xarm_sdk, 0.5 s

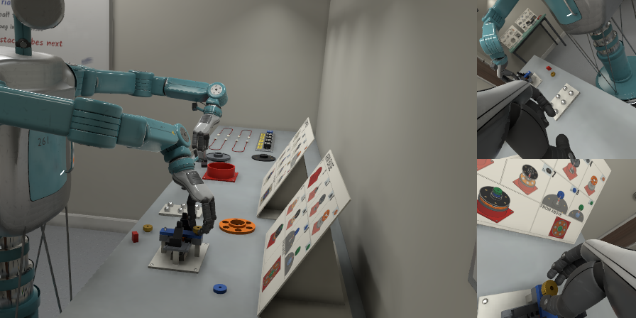R 556 -83 85, 0 -1 -100, 72 -69 0, 26, tips 14 26 124, 24 67 125, 6 67 126. L 469 397 146, 0 0 -100, 18 98 0, 20, tips 17 -22 106, 17 -72 107, 6 -43 74. Base. Camera 733 -1152 533, -8 97 -24, 99 10 7
right.set_servo_cartesian([555.9, -82.8, 85.0, 179.8, 0.3, 46.2])
right.set_gripper_position(233)
right.move_thumb(14.4, 25.8, 124.2)
right.move_index(24.4, 67.0, 125.5)
right.move_middle(6.1, 67.4, 125.9)
left.set_servo_cartesian([469.1, 397.1, 145.7, -179.9, -0.2, 169.8])
left.set_gripper_position(177)
left.move_thumb(16.7, -22.4, 106.4)
left.move_index(16.7, -71.6, 107.5)
left.move_middle(6.4, -43.2, 74.1)
base.move(0.0, 0.0, 0.0)

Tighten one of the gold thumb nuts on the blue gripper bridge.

right.set_servo_cartesian([554.1, -83.1, 83.8, 180.4, 0.0, 110.6])
right.set_gripper_position(242)
right.move_thumb(15.3, 25.6, 124.2)
right.move_index(23.5, 68.1, 125.5)
right.move_middle(6.1, 67.9, 124.9)
left.set_servo_cartesian([469.2, 397.2, 145.6, -179.9, -0.2, 169.8])
left.move_thumb(16.7, -21.9, 106.4)
left.move_index(16.5, -71.9, 107.3)
left.move_middle(6.4, -43.2, 74.2)
base.move(0.0, 0.2, 0.0)
